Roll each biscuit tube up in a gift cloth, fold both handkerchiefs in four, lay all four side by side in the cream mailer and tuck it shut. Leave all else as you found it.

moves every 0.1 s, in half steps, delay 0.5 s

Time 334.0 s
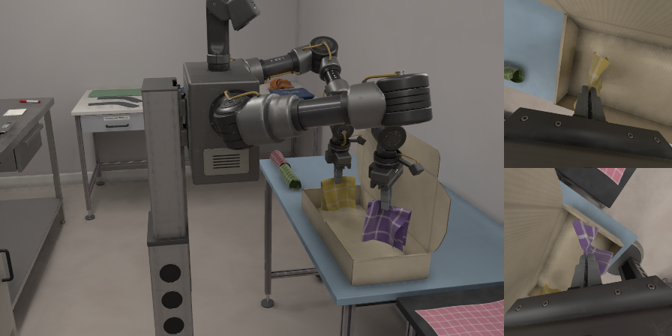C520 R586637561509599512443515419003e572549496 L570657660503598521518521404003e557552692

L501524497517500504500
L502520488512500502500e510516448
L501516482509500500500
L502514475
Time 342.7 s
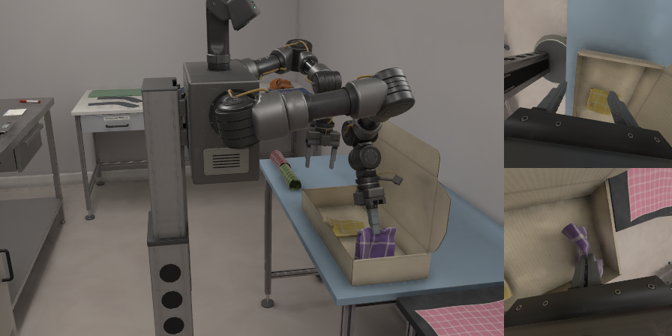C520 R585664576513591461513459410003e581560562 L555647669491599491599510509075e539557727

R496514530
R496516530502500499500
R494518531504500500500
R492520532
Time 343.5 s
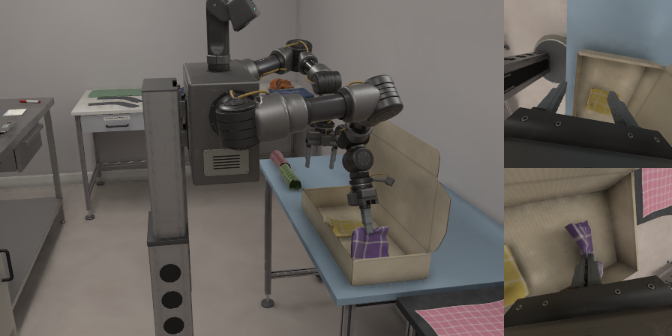C520 R583669588514590459513458410003e578565572 L555647669491599491599510509075e539557727

R494528531504500500500
R494528531504498500500
R496528530504498500500
R496530530
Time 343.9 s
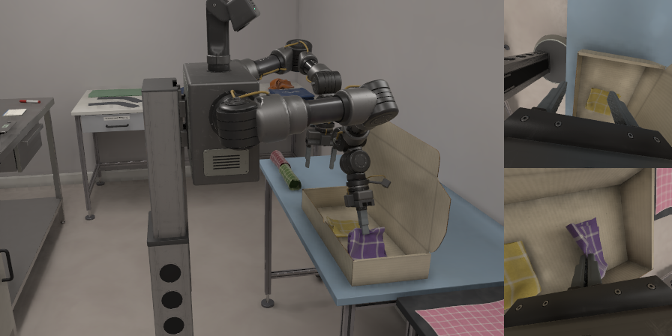C520 R581674595513592462513461409003e576570577 L555647669491599491599510509075e539557727

R495528528504500500500
R493526529
R496520521503500501500
R497514514
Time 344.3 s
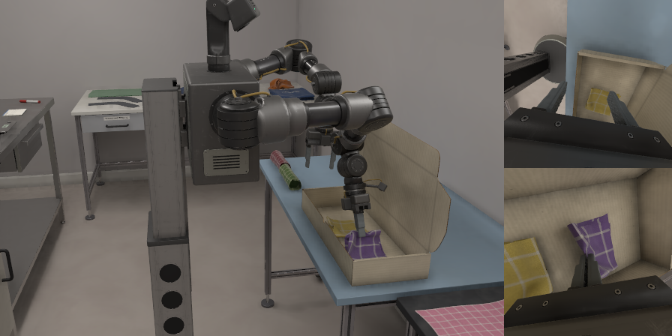C520 R580680601513593465513463408003e574575582 L555647669491599491599510509075e539557727

R498506505502500499500
hold
R500500500
hold
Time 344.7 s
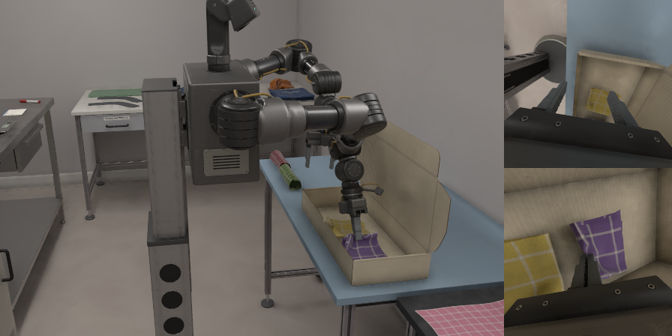C520 R580685606513593467514465407003e572579584 L555647669491599491599510509075e539557727

hold
hold
R500500500501500502504
R500498500503500501507
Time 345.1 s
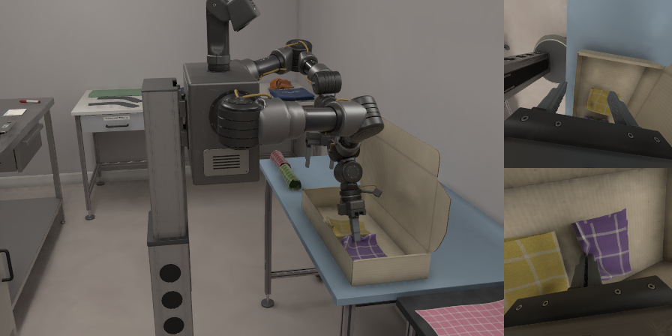C520 R579686608513594467514466407003e571581586 L555647669491599491599510509075e539557727

R499498503504500500500
R498498505504500500505
R499496507507500501500
R500496509508500503507
R498494512512498503500
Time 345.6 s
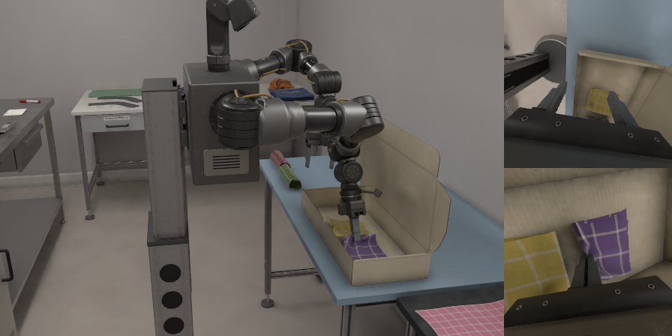C520 R579686608512594468514466407003e571581586 L555647669491599491599510509075e539557727

R497490514516498502507
R497482514519498503500
R498472510519500503505
R498460505517500504500
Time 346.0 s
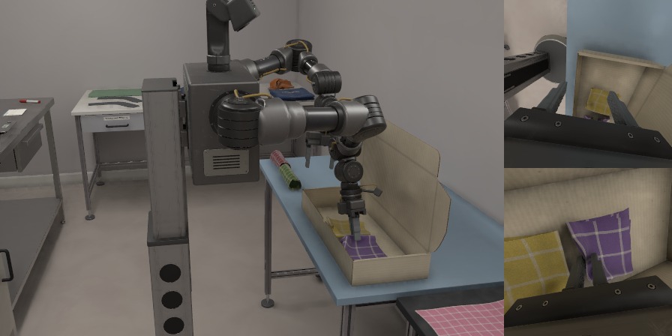C520 R579686610511595472514471405021e573580583 L555647669491599491599510509075e539557727

R498450501514500503504
R499446492512506503500
R499448483510514502505
R498452475510522502500
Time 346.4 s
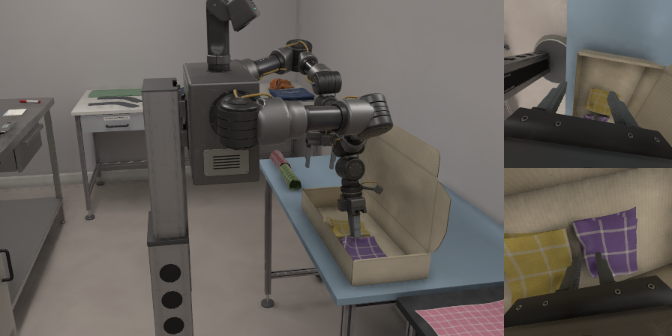C520 R579682612510598484515483403033e577576576 L555647669491599491599510509075e539557727

R495454469508530503505
R496456465508534503500
R495456463506534504505
R495456463505536502500
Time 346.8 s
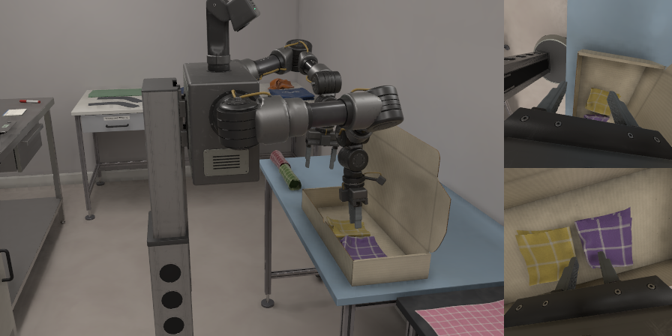C520 R578673612508599492513491401042e579570569 L555647669491599491599510509075e539557727

R494458466505536502504
R495462469505534502500
R494466472505534502500
R491476480502534504500
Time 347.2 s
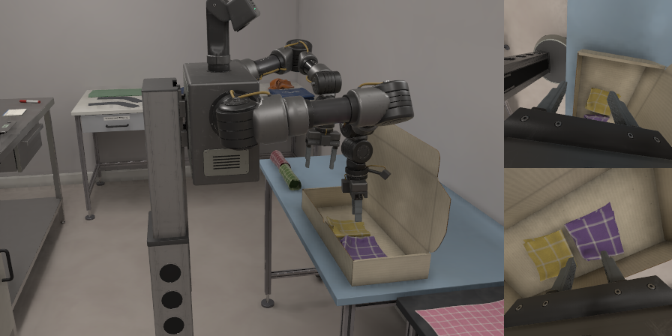C520 R577664605506600496493497400052e582565558 L555647669491599491599510509075e539557727

R491484484500536504505
R492488491498536505500
R491490493498536505503
R490490491498534505500e499490494
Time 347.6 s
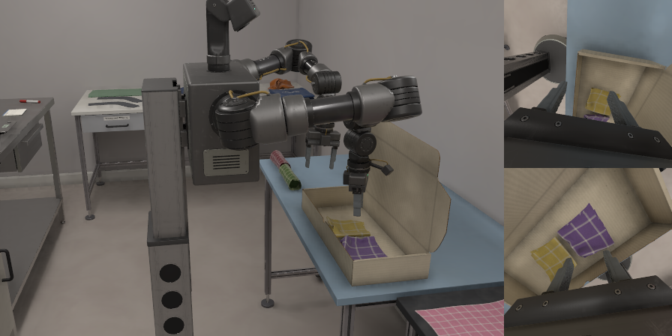C520 R577656599504600499468501405056e583560547 L555647669491599491599510509075e539557727

R489490490498534505500e498480494
R490490491498536505500e498480494
R490492491498536505505
R490490491498536505500
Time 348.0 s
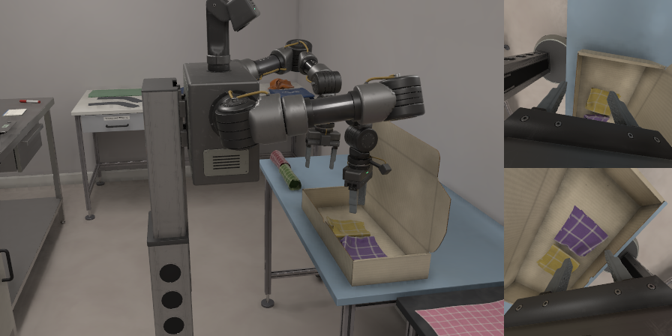C520 R575652596501600499446500416064e584558542 L555647669491599491599510509075e539557727

R490490491498534505500
R490490491497534503500
R490490491497536503505
R491490493498536505500
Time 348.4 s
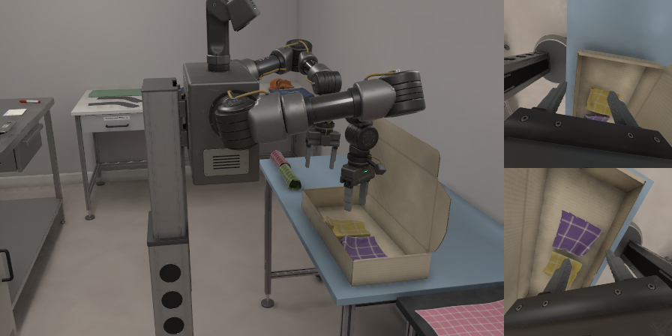C520 R572650594497600498425496434069e583555541 L555647669491599491599510509075e539557727

R491490493498534505500e498488490
R491492493497526503500e498484494
R494494496499518503500e498492496
R497498497501510502500
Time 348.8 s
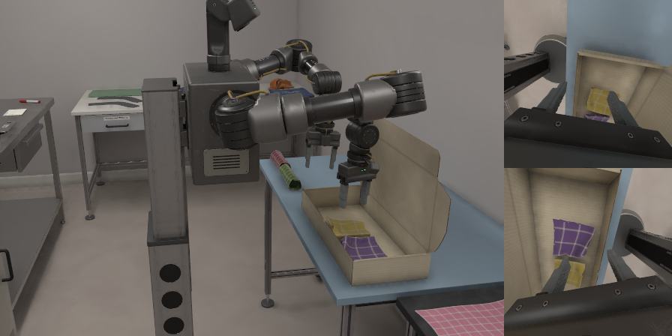C520 R571649592494600497413493452074e583555539 L555647669491599491599510509075e539557727

hold
hold
hold
hold
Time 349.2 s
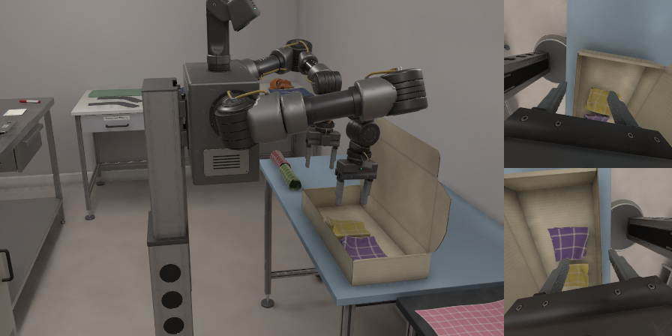C520 R569647591490599498404490473074e583553537 L555647669491599491599510509075e539557727

B500500502
B500500506
B500500512
B500500520
R499500503 L499500503 B500500527
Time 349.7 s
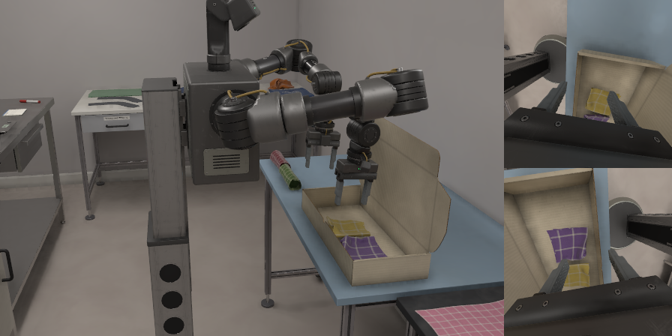C520 R569647591490599499404490475074e583554536 L555647669491599491599510509075e539556727

B500500533
B500500538
B500500544
R500498500 B500500550
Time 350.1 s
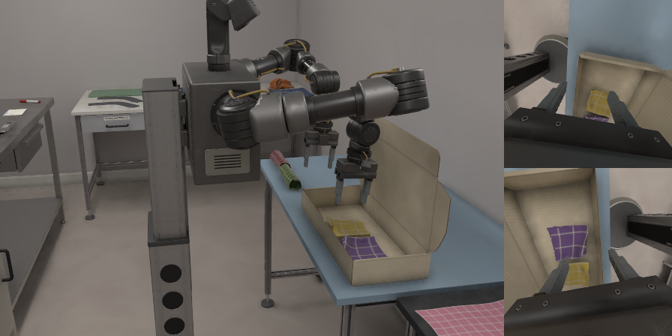C520 R569647593490599498405490472074e584554538 L553646671491599491599510511075e537556728

R499498503 L498500501 B500500556
B500500561
B500500564
B500500568
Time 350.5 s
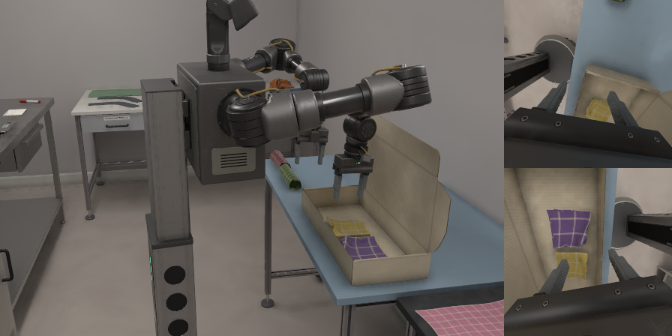C520 R569647605490599497408490462074e589554551 L545647680492599490597510521075e524556735

B500500572
B500500576
B500500578
B500500581
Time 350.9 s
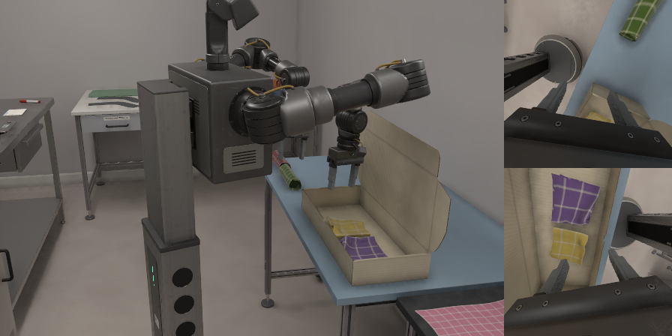C520 R566646624491599496416490447074e596554573 L530647694494599489592510538075e500556744

B500500582
B500500583
L499498498 B500500585
B500500583
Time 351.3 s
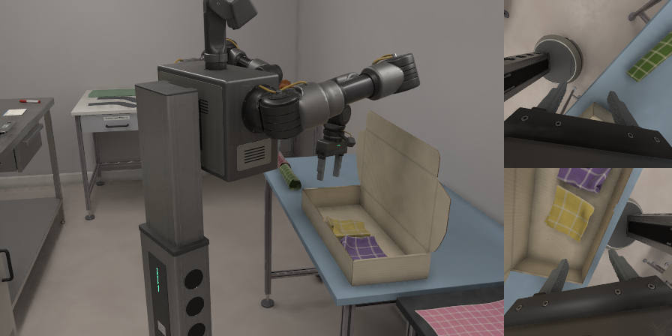C520 R558647647492599494430490429074e598554603 L507647707497599488581510558075e468557749

B500500582
B500500582
B500500581
B500500580
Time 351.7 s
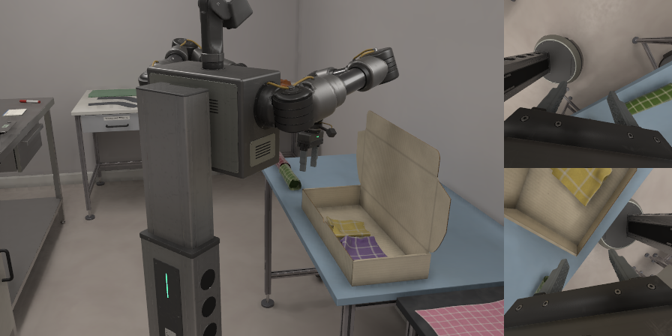C520 R543647670494599492450490414074e593554637 L478647715500599487564510576075e430557746

B500500576
B500500573
B500500570
B500500566
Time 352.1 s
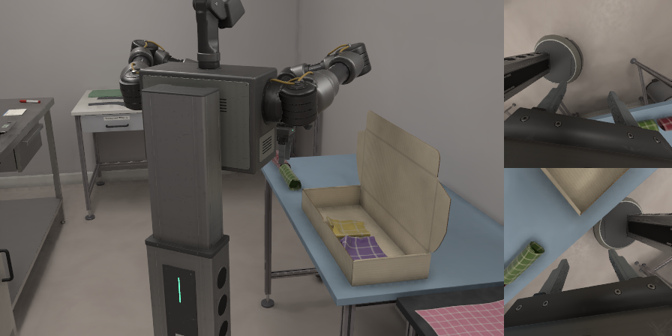C520 R523647688496599490473490404074e579554669 L449647715503599488543510590075e394556733

B500500561
B500500555
B500500552
B500500546
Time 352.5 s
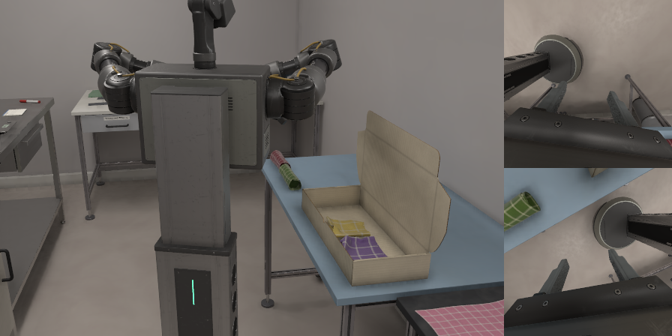C520 R498646700499599490499490401074e555554699 L420647708506599489518510598075e359556708

R502500499 B500500540
L503500501 B500500534
B500500528
B500500521
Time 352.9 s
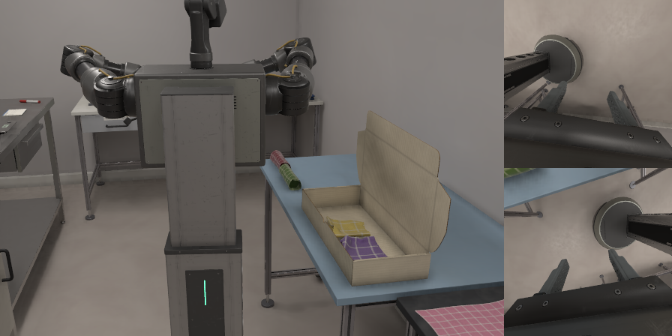C520 R482646705500599490514490402074e540554711 L403647700508599490503510599075e345556693

R503500501 B500500514
L503500501 B500500508
B501500503
R502500499 B506500500
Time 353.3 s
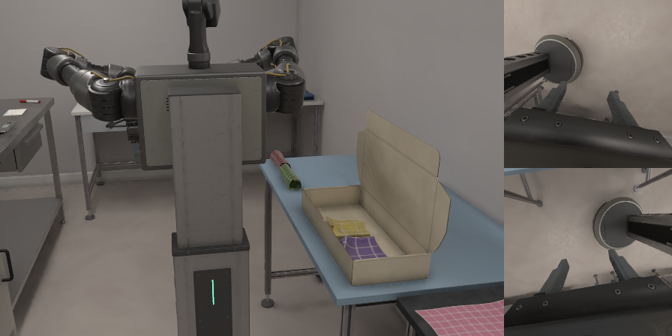C520 R469646706502599490526490404074e525554720 L392647692509599491491510599075e334556678

B513500499
B520500499
B527500499
B535500500
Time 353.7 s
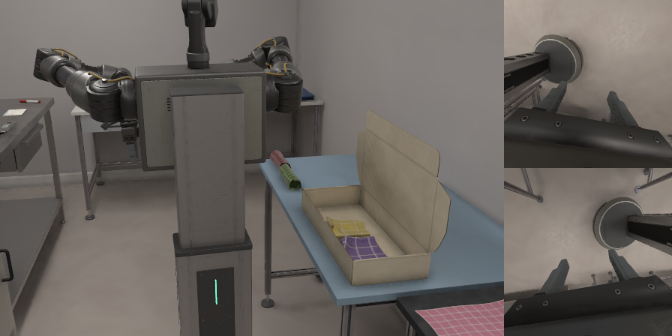C520 R465646707502599490530490405074e519554723 L388647690509599491487510599075e331557672

B541500500
B546500500
B552500499
B556500500
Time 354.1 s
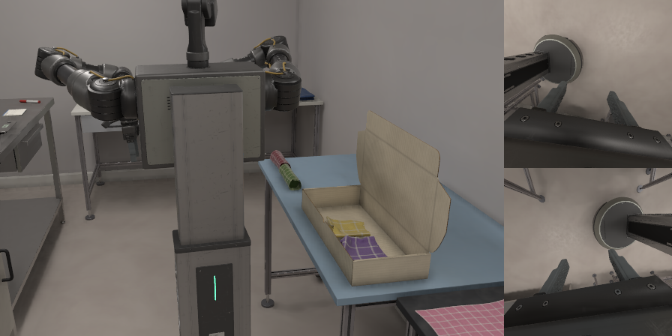C520 R464646713502599490529490405074e518554728 L387646696509599492487509599075e330557677

B560500500
B564500500
B567500499
B570500500
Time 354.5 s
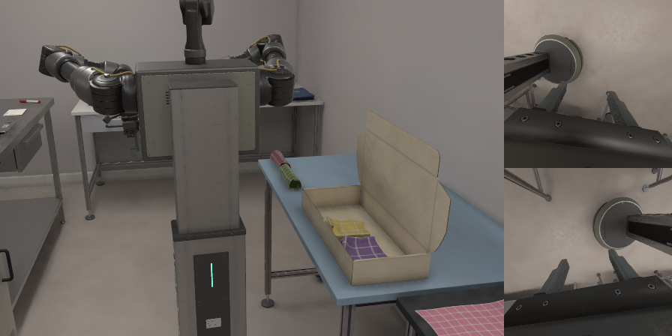C520 R460646734502599490529490405074e514554751 L383646718509599492487509599075e325557700

B571500500
B570500500
B571500499
B569500500
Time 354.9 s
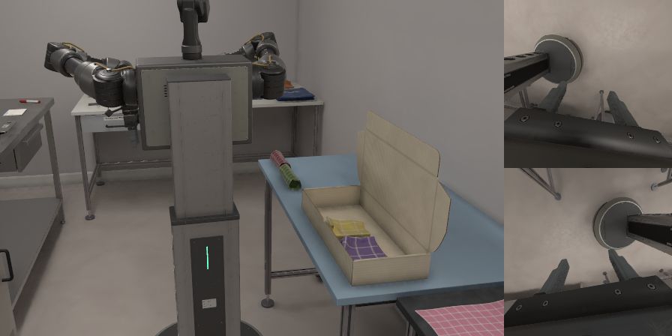C520 R455646758502599490529490405074e509554771 L378647741509599491487510599075e321557719

B569500500
B565500500
B562500500
B559500500
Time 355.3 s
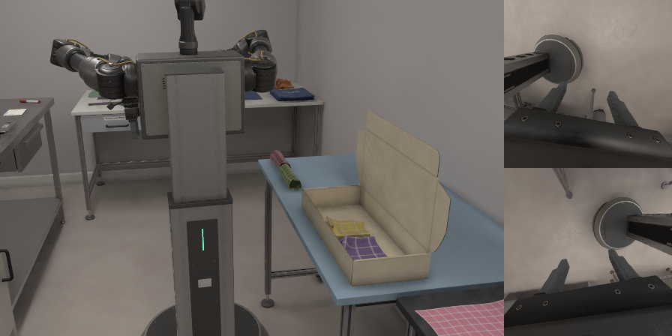C520 R448647789502599490529490405074e503554801 L371647772509599491488510599075e314557750

B554500499
B549500499
B545500500
B538500500
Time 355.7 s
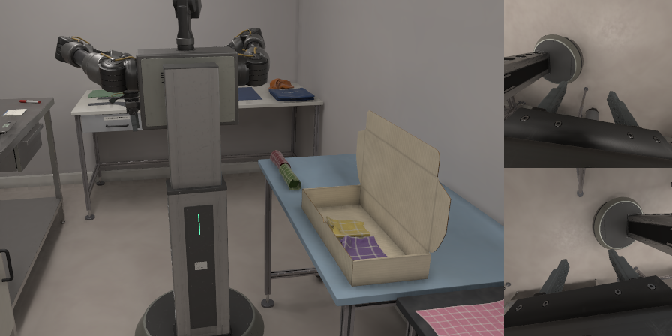C520 R442647818502599490529490405074e497554831 L365647801509599491488510599075e308557779

B531500500
B525500500
B517500500
B510500500
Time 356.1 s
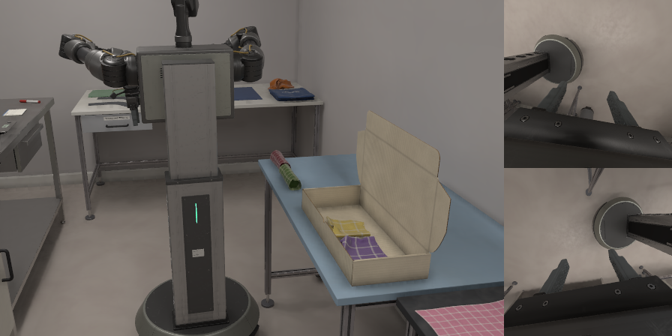C520 R437647840502599490529490405074e492554854 L360647824509599491488510599075e303557803

hold
B500500496
B499500489
B500500482
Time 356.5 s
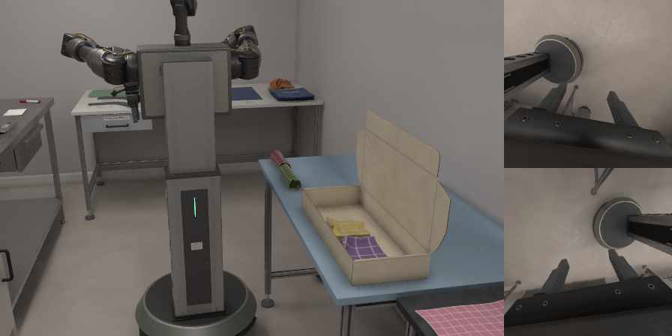C520 R435647853502599490529489405074e489554868 L358647837509599491488510599075e300557817

B500500476
R503502503 B500500469
B500500463
L502498499 B500500458
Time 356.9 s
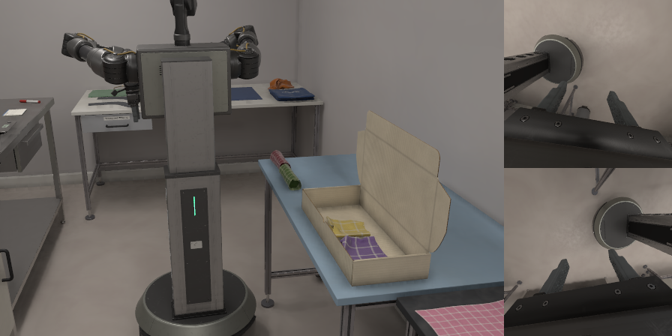C520 R436646854502599490528490404074e490554870 L359647839509599491489510599075e301557822

B500500452
L503498501500502500500 B500500447
L503500501 B500500441
B500500437
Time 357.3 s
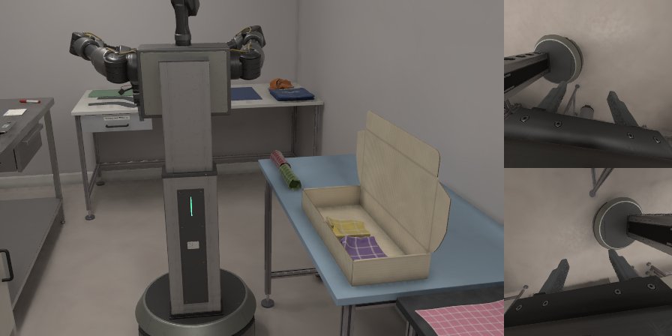C520 R446647854501599490519490402074e501554864 L367647845508599490498510600075e308557833

R502498499 B500500432
B500500428
B500500426
R501500497 B500500422
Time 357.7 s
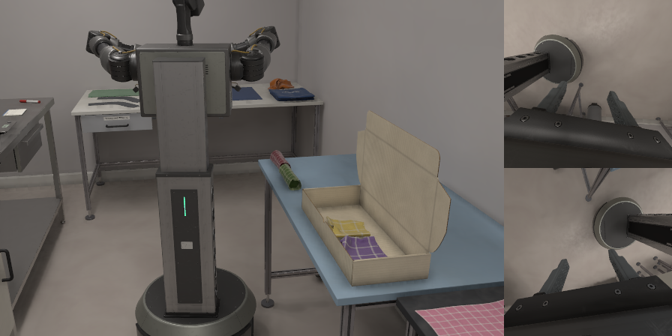C520 R460647850499599490506490401074e514554855 L381646853507599489512510599075e319556847

B500500421
B500500420
B500500418
B500500416
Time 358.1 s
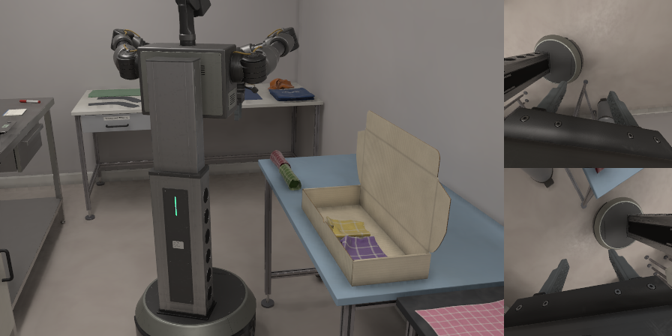C520 R484646840497599490482490402074e540554829 L408647862504599488536510593075e349557872

B500500416
B500500416
B500500418
B500500419
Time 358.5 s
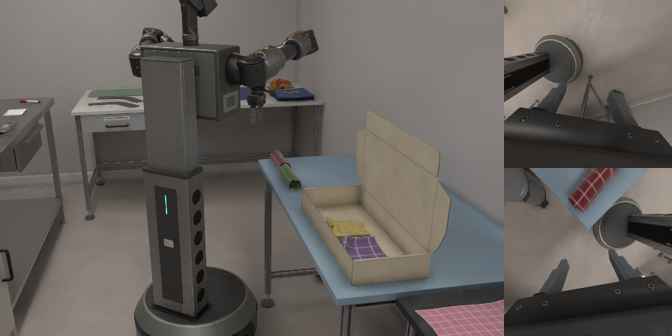C520 R503647826495599491461490408074e553554808 L434647864501599487555510583075e373557885

B500500420
B500500423
R500500500 B500500427
B500500430
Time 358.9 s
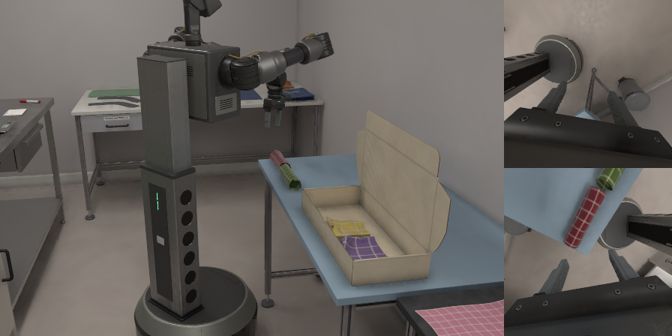C520 R521647805493599493439490421074e565554774 L463647859498599487574510566075e410557895

B500500433
B500500437
B500500443
B500500447
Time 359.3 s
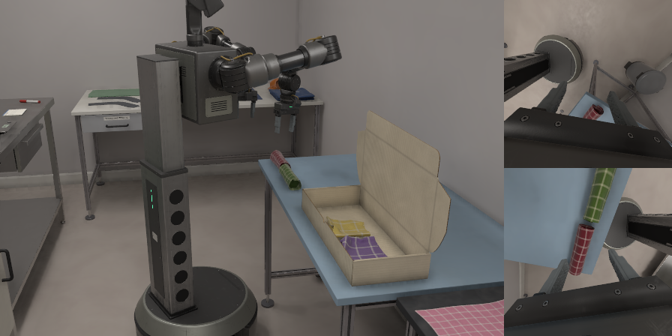C520 R532647782491599495422490438074e567554741 L489647848495599488588510546075e447557896

B500500453
B500500458
B500500464
R499500503 L498500501 B500500470
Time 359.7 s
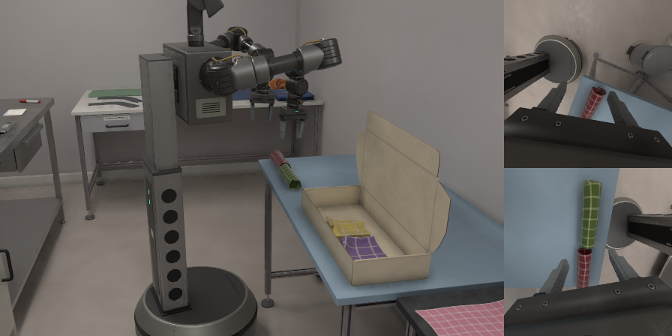C520 R537647758490599497410490457074e561554707 L510647832493599490596510526075e483557887

B500500477
B500500484
R499498503 L497500503500498500500 B500500490
hold
